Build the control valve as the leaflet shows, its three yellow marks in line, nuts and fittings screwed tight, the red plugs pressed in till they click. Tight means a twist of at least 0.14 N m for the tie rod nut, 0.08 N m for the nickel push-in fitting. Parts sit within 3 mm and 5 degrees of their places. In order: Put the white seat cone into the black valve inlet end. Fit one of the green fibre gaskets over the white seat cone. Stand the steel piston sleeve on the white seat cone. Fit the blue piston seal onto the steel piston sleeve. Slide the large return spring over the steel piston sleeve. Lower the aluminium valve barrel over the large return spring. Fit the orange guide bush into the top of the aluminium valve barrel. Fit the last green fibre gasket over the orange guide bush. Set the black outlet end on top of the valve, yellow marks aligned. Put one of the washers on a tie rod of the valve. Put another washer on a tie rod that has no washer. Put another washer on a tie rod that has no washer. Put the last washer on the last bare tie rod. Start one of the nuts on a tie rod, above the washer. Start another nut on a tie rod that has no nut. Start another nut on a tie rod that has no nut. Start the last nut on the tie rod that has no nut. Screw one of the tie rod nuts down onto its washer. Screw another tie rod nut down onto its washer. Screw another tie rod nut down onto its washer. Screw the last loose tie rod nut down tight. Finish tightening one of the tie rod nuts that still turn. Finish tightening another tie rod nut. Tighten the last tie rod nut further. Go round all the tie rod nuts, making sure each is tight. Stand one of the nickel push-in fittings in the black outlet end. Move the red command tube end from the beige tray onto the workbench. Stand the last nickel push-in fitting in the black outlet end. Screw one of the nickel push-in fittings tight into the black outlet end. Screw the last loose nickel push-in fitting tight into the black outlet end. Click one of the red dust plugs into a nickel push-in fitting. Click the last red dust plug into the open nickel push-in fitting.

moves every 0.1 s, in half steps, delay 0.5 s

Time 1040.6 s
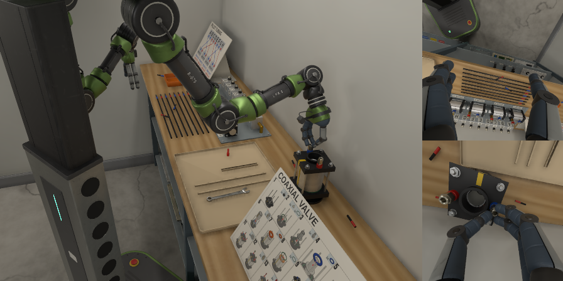C533 R592678513500600501442499582003t500491645i512514649m488507646e506637490 L410665619500600500456500590126t500575645i512426647m488426647e376650539

R499518497501606498500m500510500
R502512494500646500500m500513502
R501504492498664499500m500519507
R494498492498654499500
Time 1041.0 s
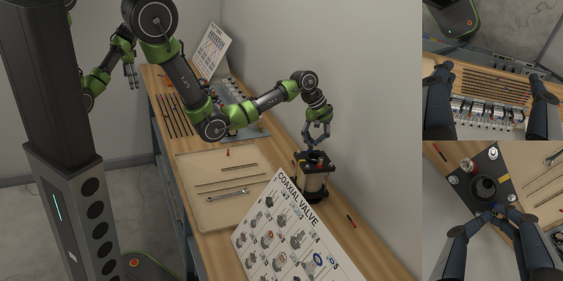C533 R592677513498600500403498525000t500491646i512511648m488501647e499641485 L409665619500600500456500590126t500575645i512426647m488426647e376650539

R493492496496572499500m500513506
R496486501498476499500i500500499m500509505
R501484503498398499500m500504504
R504484501500356500500i500499497m500501503
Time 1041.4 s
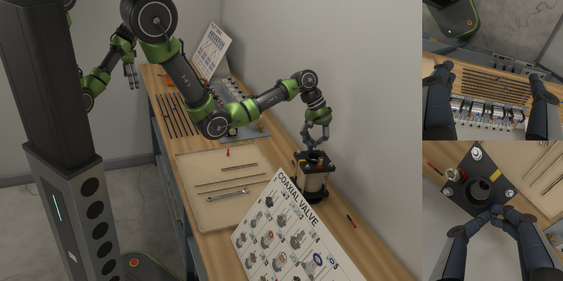C533 R592679513499600501413499550000t500491645i512508647m488503642e500640486 L409665619500600500456500590126t500575645i512426647m488426647e376650539

R503496503501340498500m500497502
R501510504499352496500i500500499m500497501
R497520501499434496500i500501501m500498500
R497522497499528496500m500499499
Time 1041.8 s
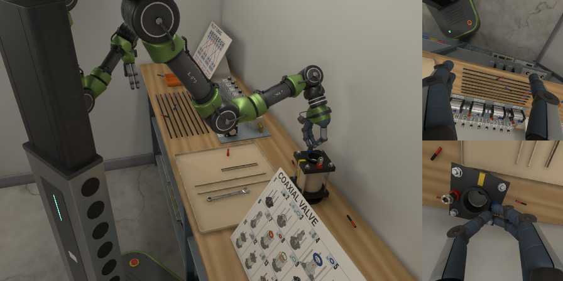C533 R592678512499600501442499582000t500491645i512509647m488508644e506637490 L410665619500600500456500590126t500575645i512426647m488426647e376650539

R500514494501606498500i500500502m500499498
R501506490501646498500m500499498
R499502491498664499500m500498498
R494496492496654499500t500502500i500500502m500496499
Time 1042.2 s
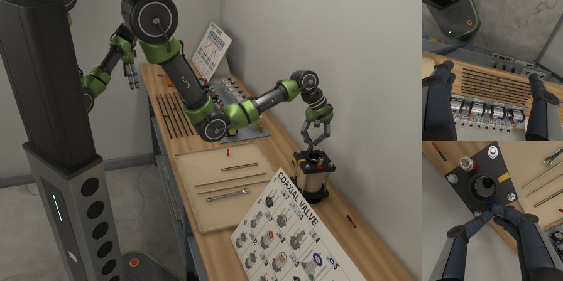C533 R592678513498600500401498516000t500491645i512508645m488508647e499641485 L409665619500600500456500590126t500575645i512426647m488426647e376650539

R495482496496572499500i500502503m500494499
R498470499499476497500t500504499i500505503m500490499
R504472499499396497500i500508502m500488498
R505478491500358500500t500499500i500501499m500498500
